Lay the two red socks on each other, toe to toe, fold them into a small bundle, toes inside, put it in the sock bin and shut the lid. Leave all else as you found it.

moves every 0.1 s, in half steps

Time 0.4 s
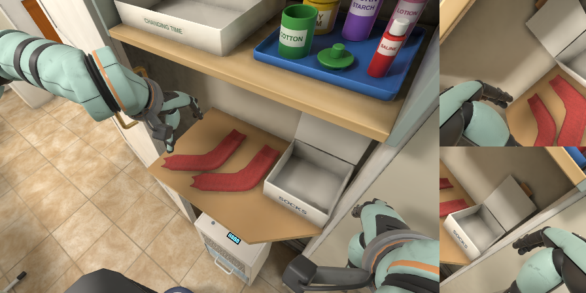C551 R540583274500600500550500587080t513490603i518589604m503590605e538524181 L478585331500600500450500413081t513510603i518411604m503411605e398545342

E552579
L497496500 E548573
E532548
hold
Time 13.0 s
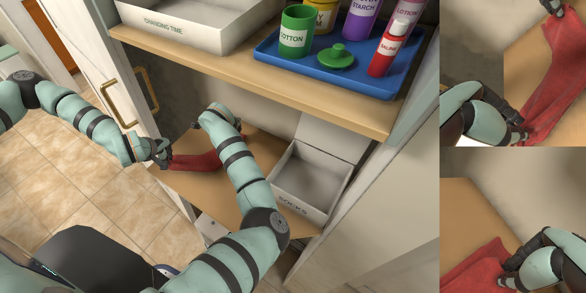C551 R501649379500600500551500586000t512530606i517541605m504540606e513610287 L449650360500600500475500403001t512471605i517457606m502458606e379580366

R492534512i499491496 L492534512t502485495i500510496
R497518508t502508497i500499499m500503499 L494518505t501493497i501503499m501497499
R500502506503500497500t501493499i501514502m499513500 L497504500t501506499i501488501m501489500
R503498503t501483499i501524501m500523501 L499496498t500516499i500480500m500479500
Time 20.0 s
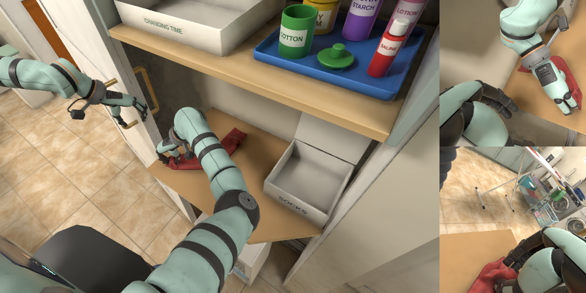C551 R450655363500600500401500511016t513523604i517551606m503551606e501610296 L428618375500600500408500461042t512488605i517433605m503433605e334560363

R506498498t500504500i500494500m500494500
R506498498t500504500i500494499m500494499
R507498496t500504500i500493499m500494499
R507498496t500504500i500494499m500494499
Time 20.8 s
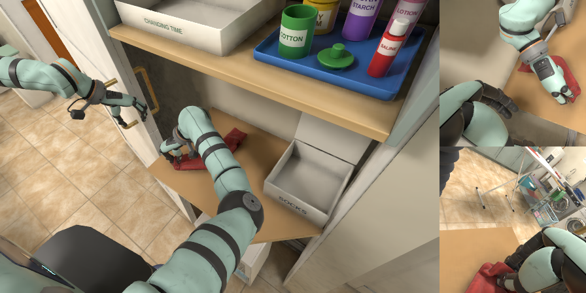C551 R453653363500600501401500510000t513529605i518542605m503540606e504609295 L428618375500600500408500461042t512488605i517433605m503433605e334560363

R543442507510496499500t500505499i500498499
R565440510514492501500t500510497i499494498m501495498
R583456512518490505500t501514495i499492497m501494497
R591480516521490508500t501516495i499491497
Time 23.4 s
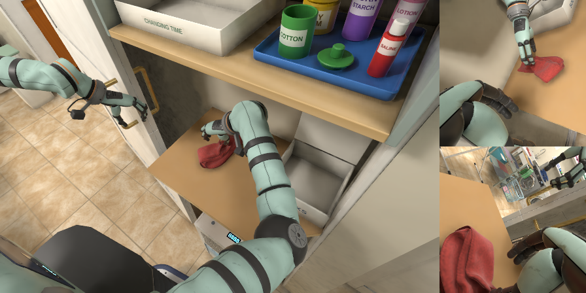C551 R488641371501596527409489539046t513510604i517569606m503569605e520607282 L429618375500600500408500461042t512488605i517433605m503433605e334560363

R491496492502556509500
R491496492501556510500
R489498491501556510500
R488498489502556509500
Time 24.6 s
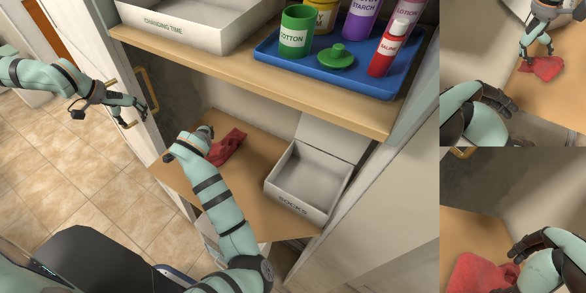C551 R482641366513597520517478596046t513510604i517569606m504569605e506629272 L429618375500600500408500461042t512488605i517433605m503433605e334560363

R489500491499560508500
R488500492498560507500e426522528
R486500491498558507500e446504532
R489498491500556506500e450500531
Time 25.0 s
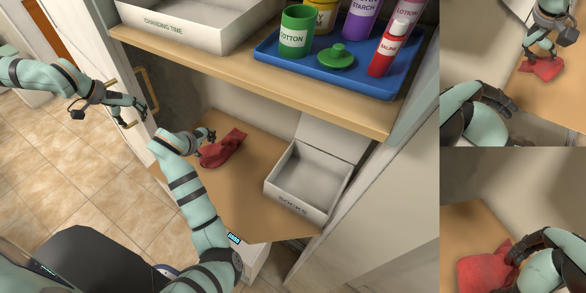C551 R479641364514598515558480579046t513510604i517569606m504569605e491634277 L428618375500600500408500461042t512488605i517433605m503433605e334560363

R492498491498548504500e443504523
R493500492498536504500
R493500495500524503500
R496498495498516501500
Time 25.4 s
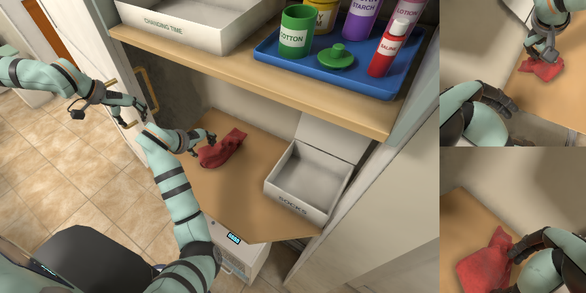C551 R478642363514598511577482562046t513510604i517569606m504569605e480635281 L428618375500600500408500461042t512488605i517433605m503433605e334560363

hold
hold
hold
R494514500500494500500
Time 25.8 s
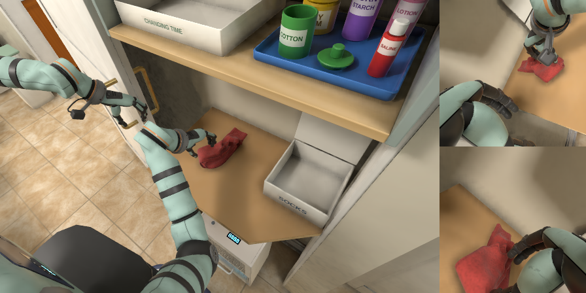C551 R478642363514598511577483561046t513510604i517569606m504569605e479635281 L428618375500600500408500461042t512488605i517433605m503433605e334560363

R486530502500490500500
R486538502500490500500
R490540501
R496538498500496500500e517500493
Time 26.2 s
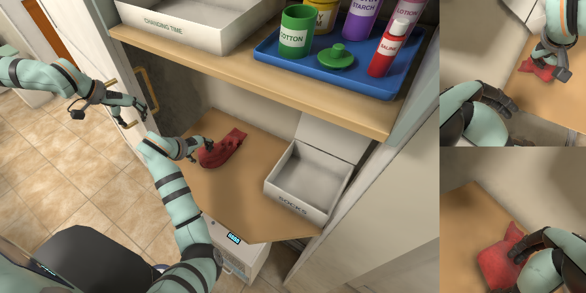C551 R475651364514598511574483565046t513510604i517569606m504569605e481635279 L428618375500600500408500461042t512488605i517433605m503433605e334560363

R499530498t500504500i500497500m500497500e517498495
R503516500501500502500t500506500i500495500m500495500
R506504500m500495500
R504498502t500505500i500495500m500495500
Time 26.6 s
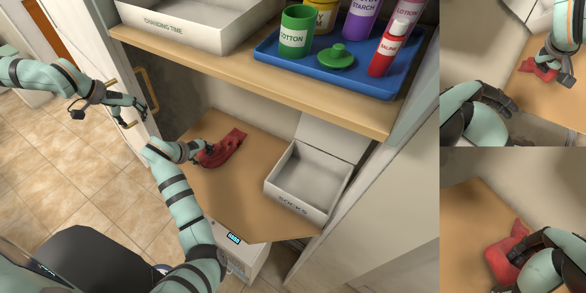C551 R475655365513598512573482566037t513515605i517564606m504564605e483635279 L428618375500600500408500461042t512488605i517433605m503433605e334560363

R504496502t500504500i500494500m500495500
R504496502t500504500i500494500m500495500
R504498502t500504500i500493500m500495500
R506498500t500504500i500493500m500495500
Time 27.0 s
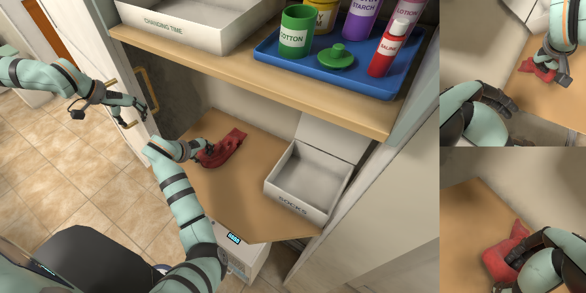C551 R476655366513598511573483566026t513519605i517557606m504559605e484635279 L428618375500600500408500461042t512488605i517433605m503433605e334560363

R506496500t500504500i500493500m500495500
R504496502t500505500i500493499m500495500
R504498502t500505500i500492499m500495500
R504498502t500505500i500493500m500495500
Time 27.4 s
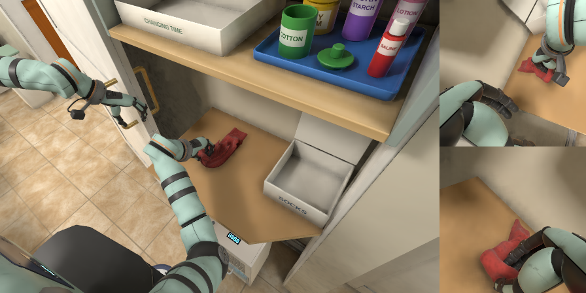C551 R477655367513598511573483566014t513524605i517549605m504553605e484634280 L428618375500600500408500461042t512488605i517433605m503433605e334560363

R504496502t500505500m500495500
R506498500t500505500i500494500m500495500
R506498500t500506500i500492499m500494500
R504498502t500506500i500492498m500494500
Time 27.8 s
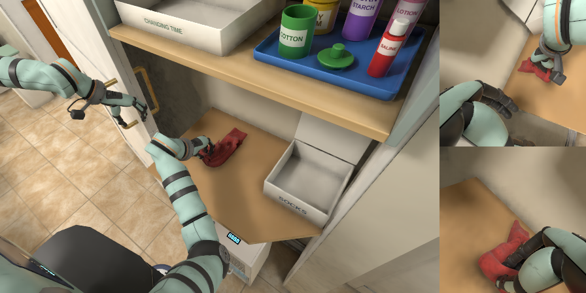C551 R478654367513598512573483566006t512527605i518544606m504547606e485634280 L428618375500600500408500461042t512488605i517433605m503433605e334560363

R504500502t500507500i500493498m500494500
R506500500t501504499m500494499
R507496502m500493499
R511478506495498504500t501510498m500497499
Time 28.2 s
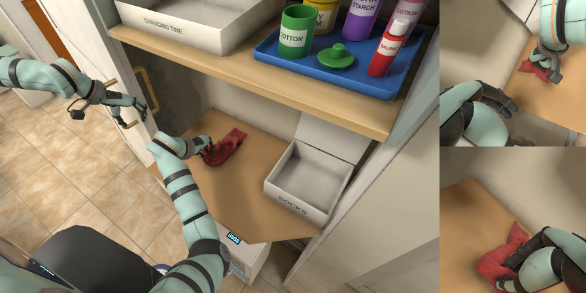C551 R479654368513599511573483566003t512526606i518541605m503542606e485633281 L428618375500600500408500461042t512488605i517433605m503433605e334560363

R516458510492496509500t501515497i499494498m500497498e508482525
R530442519488492513500t502519495i499492497m500497497e527462537
R542438527482488516500t502519494i499491496m500495497e547442547
R548452533482486519500t502519494i499490496e552434547
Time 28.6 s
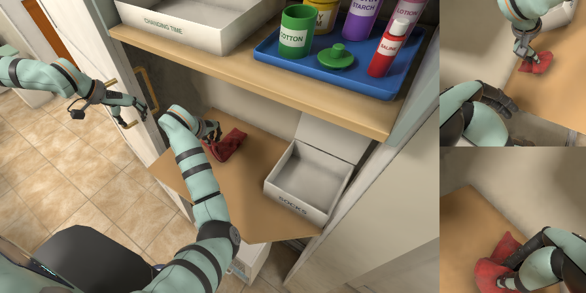C551 R486643373501600500570499572002t512529606i519542606m503544606e491626288 L428618375500600500408500461042t512488605i517433605m503433605e334560363

R552472534482486519500e543438540
R553492536482486516500m501494497
R552508534483486515500
R544520528489488512500e504464526
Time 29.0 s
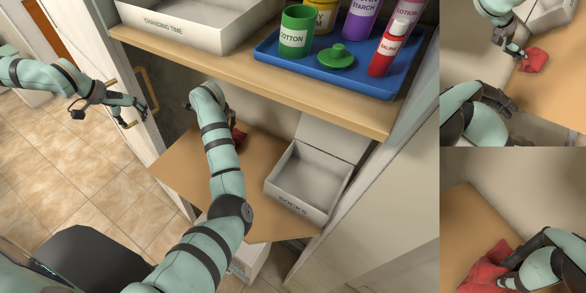C551 R497643381490599486561517578001t512528606i520541605m503544606e498613296 L428618375500600500408500461042t512488605i517433605m503433605e334560363

R533524522492492507500
R522516513495496504500t501512496i498498499m500500499
R512504505t501499499i499509501m500510500
R507500502t501490498i499516500m500512499
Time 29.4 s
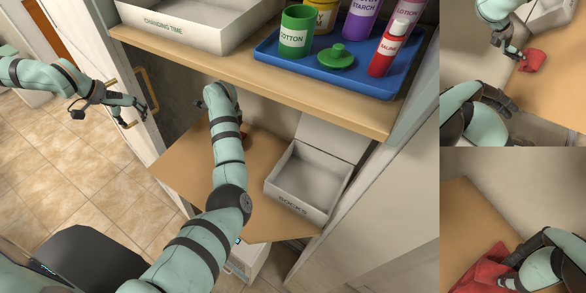C551 R501646384487598483558522579005t512529605i519545606m503549606e497609299 L428618375500600500408500461042t512488605i517433605m503433605e334560363

R505498503t501488499i499518500m501515499
R505498503t500489499i499515499
R507500502t500495500i499507500m500506500
hold
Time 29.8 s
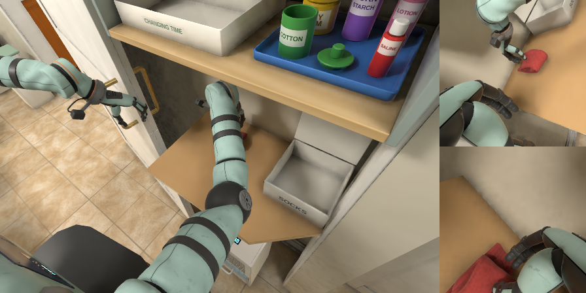C551 R502646385487598483558521579031t513518604i518561605m504561605e497607300 L428618375500600500408500461042t512488605i517433605m503433605e334560363

Ri500499500
R500496497
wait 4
R503478500505494496500t500495500i500505500m500505500
R504458502509488495500t500490500i500511500m500511500
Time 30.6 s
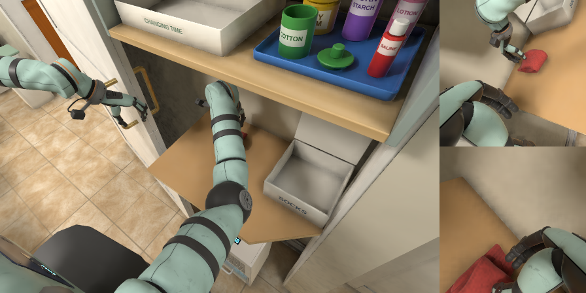C551 R502645386489598484557519580032t513517605i518561605m503562605e498607300 L428618375500600500408500461042t512488605i517433605m503433605e334560363

R502456499509482495500t500485500i500516500m500515500
R498464494509474495500t500482500i500518500m500517500
R495478491507462496500t500483499i500517499m500518500
R495488491507452496500t500486498m500514500
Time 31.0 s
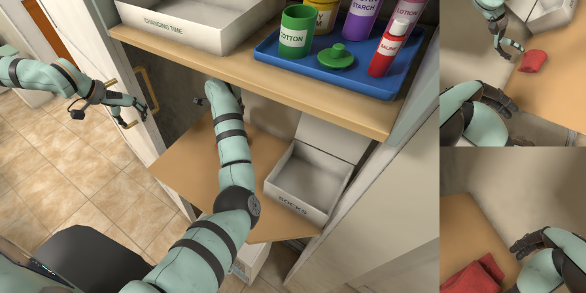C551 R502638386496599489540512591071t513498605i518582606m503581606e502608297 L428618375500600500408500461042t512488605i517433605m503433605e334560363

R495494488507446496500i500507499
R494496487506444495500
R494494487506446495500
R492496485507446496500
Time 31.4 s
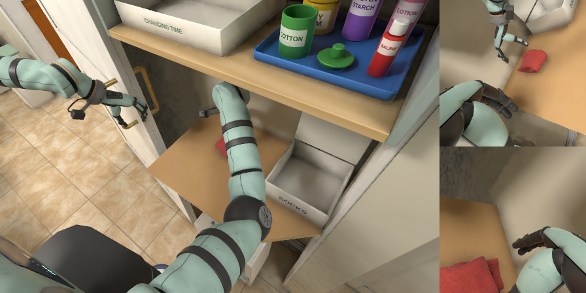C551 R501637384504600494500506600080t513490603i518589604m503589605e507610292 L429618375500600500408500461042t512488605i517433605m503433605e334560363

R492496485507444496500
R491496487507444496500
R492496485507444496500
R492498485507446496500
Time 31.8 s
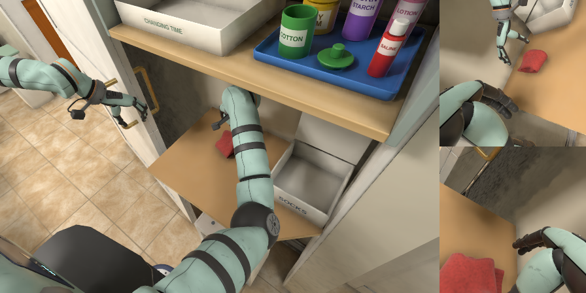C551 R499637381509600502458502591080t513490603i518589604m503589605e510610290 L428618375500600500408500461042t512488605i517433605m503433605e334560363

R492498485506450495500
R494496487505456496500
R496496490503468497500
R499496493502480499500
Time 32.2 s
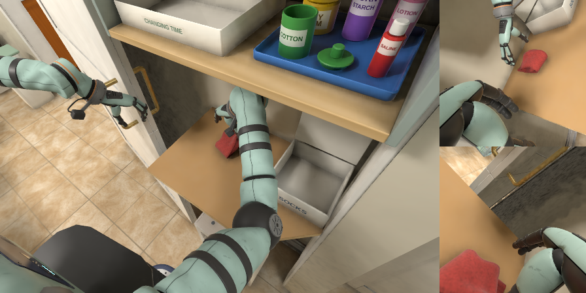C551 R498637379510599509431500573080t513490603i518589604m503589605e510610289 L429618375500600500408500461042t512488605i517433605m503433605e334560363

hold
R499496498500498500500
hold
R500498497
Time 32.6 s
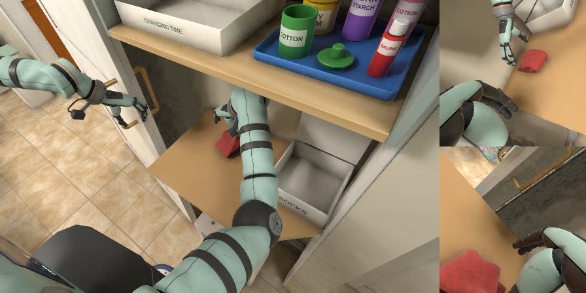C551 R498637379510599510428500570080t513490603i518589604m503589605e510609290 L429618375500600500408500461042t512488605i517433605m503433605e334560363

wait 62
Ri500501500
Rt500496499i500505498m500502499
Rt500489496i500512494m500508496
Rt499485491i500517489m500516490
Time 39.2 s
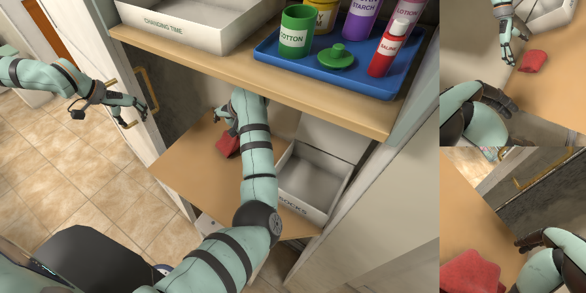C551 R498637379510599510428500570080t512483601i518595602m503594603e510609290 L429618375500600500408500461042t512488605i517433605m503433605e334560363

Rt500483488i500516489m500516489
Rt500488490i500512491
Rt501494494i500509492m500508494
Rt500498497i500506493m500505496
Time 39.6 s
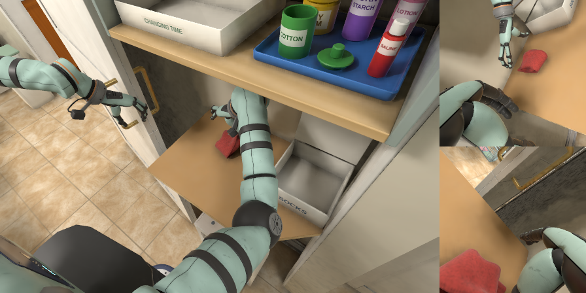C551 R498637379510599510428500570080t513469590i518608594m503609593e510609290 L429618375500600500408500461042t512488605i517433605m503433605e334560363

Ri500505494
Rt500500499i500504495
R500500497t500502502i500491506m500497503
R509520495t500508506i500485510m500491507
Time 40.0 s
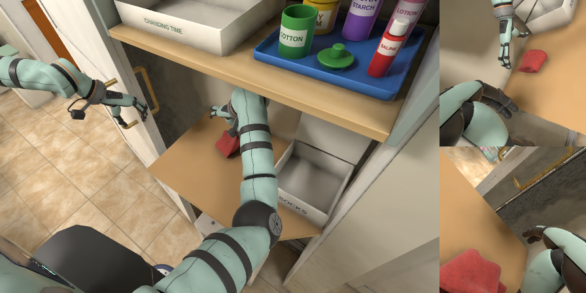C551 R498638379510599510428500570080t513470590i518607593m503609592e510609290 L428618375500600500408500461042t512488605i517433605m503433605e334560363

R516542494t500511509i500485510m500488509
R513554497t500510508i500493505m500487509
R508558501i500496503m500495504
R504556502t500504502i500497502m500494503
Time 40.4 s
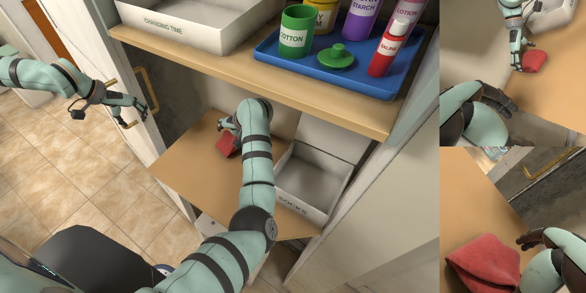C551 R501651379509599509428500570080t512481599i518596601m503597601e508613289 L429618375500600500408500461042t512488605i517433605m503433605e334560363

R501546502t500504502
R499526498t500499500i500496502
Rt500496498i500499501
R500496497t500501500
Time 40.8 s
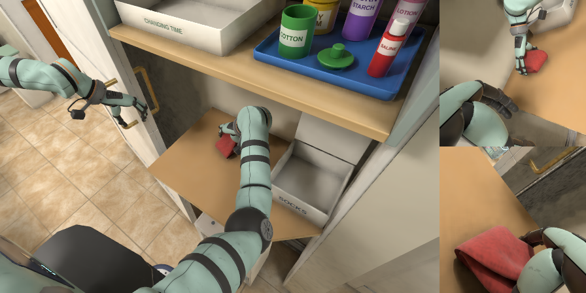C551 R501656380510599510428500570080t513481599i518593602m503594603e506614289 L428618375500600500408500461042t512488605i517433605m503433605e334560363

Rt500505502i500495503m500497502
Rt500511503i500491503m500495502
Rt500503501i500493502m500496502
Rt500505503i500492501m500493501
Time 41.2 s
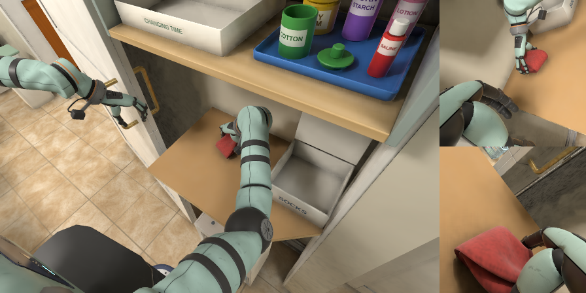C551 R501656380510599510428500570080t512488602i517583606m503590605e506614289 L429618375500600500408500461042t512488605i517433605m503433605e334560363

Rt500507503i500492500m500489501
Rt500509503m500488501
Rt500509501m500487500
Rt500510501i500495499m500488500
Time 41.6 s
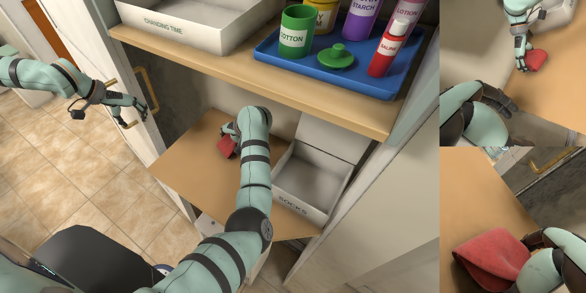C551 R501656380510599510428500570065t512497605i517576606m503575605e506614289 L429618375500600500408500461042t512488605i517433605m503433605e334560363

Rt500512500i500492499m500488500
Rt500511500i500491499m500488500
Rt500510500i500490500m500495500
Rt500510500i500495500m500495500
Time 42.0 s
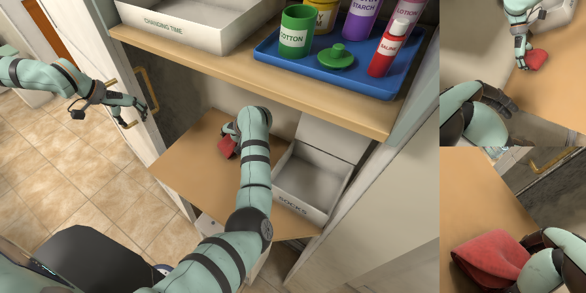C551 R501656380510599510428500570042t512510605i517565605m503564605e506614289 L429618375500600500408500461042t512488605i517433605m503433605e334560363

Rt500508500i500495500
Rt501504499i500496499m500495499
Rt501510498i500491498m500493498
Rt501514497i500488498m500491498
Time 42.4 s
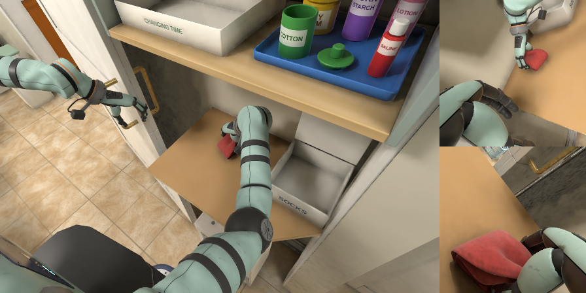C551 R501656380510599510428500570027t513519604i517558604m503558604e506614289 L429618375500600500408500461042t512488605i517433605m503433605e334560363

R500492497t501512498i500491499
R500474497500504500500t500505499m500495500
R500452497500508500500t500500501m500497501
R500434494500510500500t499497501i500500501
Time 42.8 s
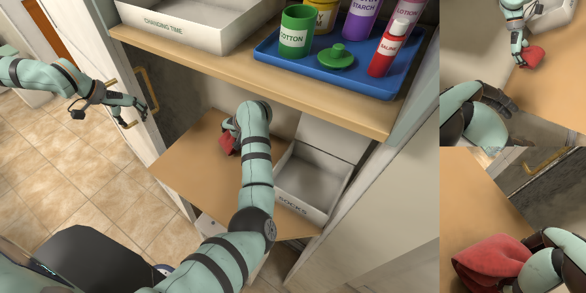C551 R501649380510599509431500573013t513526603i517551604m503552604e508613288 L429618375500600500408500461042t512488605i517433605m503433605e334560363

R502424493501512502500t499497501m500498501
R508430488501518502500m500498500
R512444484500524500500
R513456481500526500500
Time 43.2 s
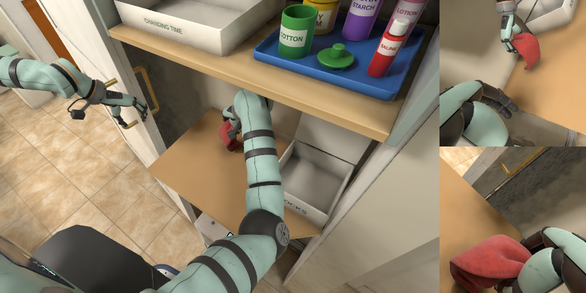C551 R503635377512599508443500582015t513523604i517552605m503550605e513611286 L428618375500600500408500461042t512488605i517433605m503433605e334560363

R513466481500524500500t500499500m500499500
R508480488
R503492495t500499501
R500496497500500500500
hold
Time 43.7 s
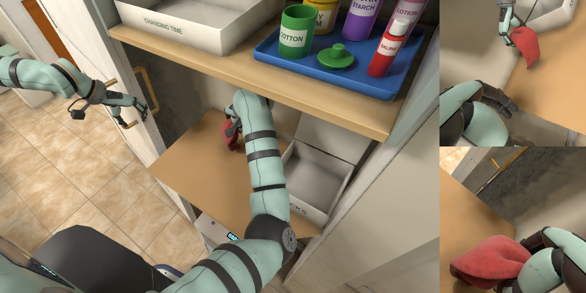C551 R505632375512599507450500587016t513522604i517552605m503550605e515610284 L429618375500600500408500461042t512488605i517433605m503433605e334560363

hold
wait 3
R508476485504510502500
R516456470508522503500
R522444459512528505500
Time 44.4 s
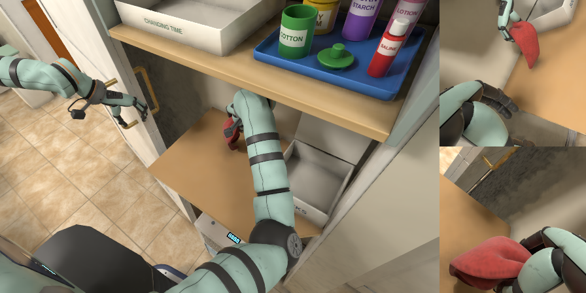C551 R506628372512599509457496590016t513522605i517552605m503550605e518611280 L429618375500600500408500461042t512488605i517433605m503433605e334560363

R527440455514530507500e525508459
R531448454512532505500
R534460457511532504500
R534468462511532504500
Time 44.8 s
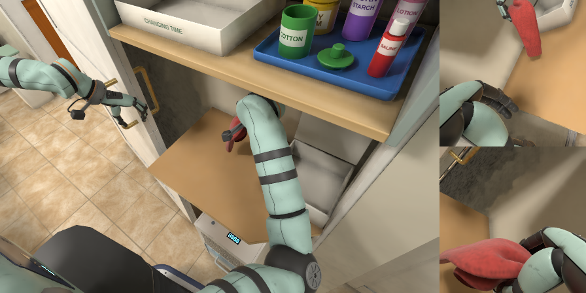C551 R513617363512598517480485597016t513522605i517552605m503550605e524612270 L429618375500600500408500461042t512488605i517433605m503433605e334560363

R532476467511534501500
R533482468510534499500
R536486468509534498500
R538488467509534498500
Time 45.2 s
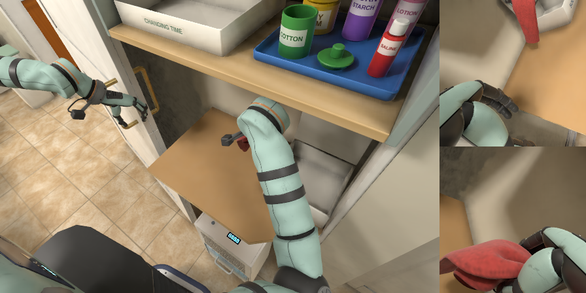C551 R521613356517596521506477597016t513522605i517552605m503550605e526614263 L429618375500600500408500461042t512488605i517433605m503433605e334560363

R539488466508534501500
R539490466508534501500e496516480
R539492468509534498500
R543494467507534499500
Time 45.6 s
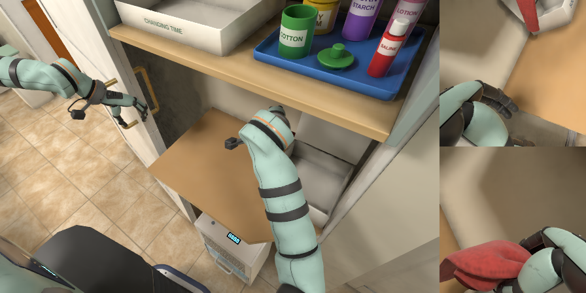C551 R530611349522595523530471591016t513522605i517552605m503550605e526617257 L429618375500600500408500461042t512488605i517433605m503433605e334560363

R548496463505534503500
R551498461502536506500
R550502463500534506500
R546516467498530507500
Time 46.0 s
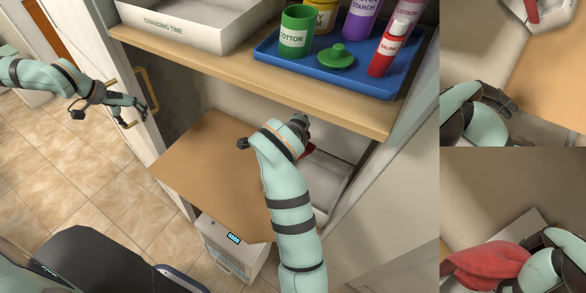C551 R541611341524595520554470579016t513522605i517552605m503550605e526618253 L429618375500600500408500461042t512488605i517433605m503433605e334560363

R540532473495526510500
R524554484489516512500
R512572495484506512500
R509578498484500512500
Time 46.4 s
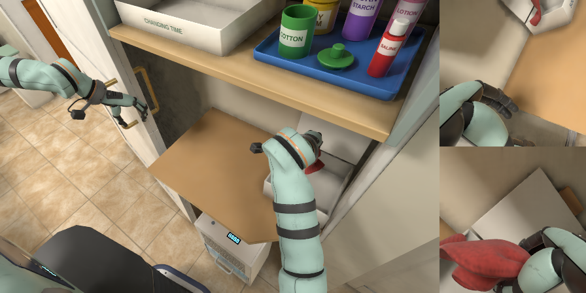C551 R547623337518598509566481573016t513522605i517552605m503550605e524621251 L429618375500600500408500461042t512488605i517433605m503433605e334560363

R510578496485500513500
R516572491488500511500
R522562486491500508500
R524556484492500507500
